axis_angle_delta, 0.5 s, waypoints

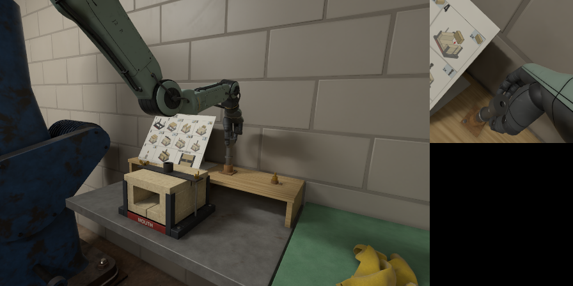R 787 161 1058, 0 0 -100, 91 43 0, 48, tips 19 22 149, 31 89 150, 8 89 150, -14 48 80. Base. Camera 27 -512 1222, 69 70 -17, 72 -70 4

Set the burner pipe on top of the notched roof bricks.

position: 0.0 0.0 0.0; gripper: 2.5; thumb: 0.1 1.3 -0.2; index: 0.0 -0.9 -0.1; middle: 0.0 -0.9 -0.2; ring: 0.0 0.0 -0.1
base: 0.0 0.0 0.0
